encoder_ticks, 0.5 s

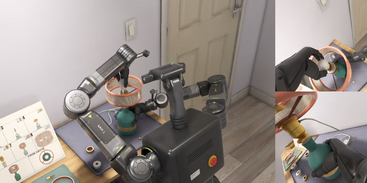R joints 88 58 -94 115 135 -7 16, 487 -38 835, -23 91 -33, 97 25 1, 96, tips 15 -11 123, 20 104 124, 4 97 126, -13 99 122, -28 106 100. L joints 138 14 -84 91 92 -88 64, 488 -44 1069, -3 1 -100, -97 26 3, 37, tips 16 -19 125, 24 -71 126, 6 -72 125, -10 -43 56, -22 -42 51. Torso joints 140. Base. Camera -534 694 1910, 63 -51 -58, -65 -76 -3
3053,2702,978,3357,3581,1970,2233,96,15,-11,123,20,104,124,4,97,126,-13,99,122,-28,106,100,3621,2211,1096,3082,3099,1045,2778,37,16,-19,125,24,-71,126,6,-72,125,-10,-43,56,-22,-42,51,140,0,0,2048

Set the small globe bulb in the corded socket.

3061,2700,970,3356,3580,1972,2237,81,14,-6,123,21,101,125,3,91,126,-13,96,122,-28,106,100,3614,2215,1093,3095,3093,1050,2788,22,16,-32,123,24,-64,124,6,-66,123,-10,-43,56,-21,-41,52,140,0,0,2048
